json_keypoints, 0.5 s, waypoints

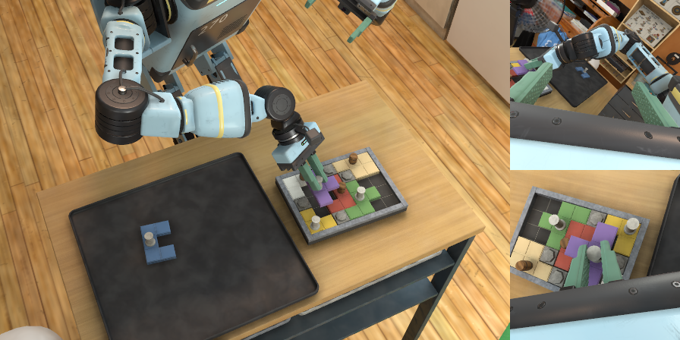R 591 -172 914, 60 10 -79, 16 -99 0, 17. L 404 46 1125, 18 -98 -7, -91 -19 36, 110. Base. Camera 1064 -821 1984, -44 42 -79, 69 72 0
{"right": {"points": [518.6, -183.0, 1008.6, 588.2, -153.4, 913.6, 594.1, -189.8, 913.7]}, "left": {"points": [382.9, 164.1, 1133.3, 344.7, 33.9, 1148.2, 463.5, 58.6, 1101.7]}, "base": [0.0, 0.0, 0.000]}

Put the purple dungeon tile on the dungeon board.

{"right": {"points": [519.7, -184.7, 982.9, 590.7, -163.8, 887.9, 593.7, -183.8, 888.0]}, "left": {"points": [382.8, 163.9, 1133.3, 344.6, 33.7, 1148.1, 463.4, 58.4, 1101.7]}}
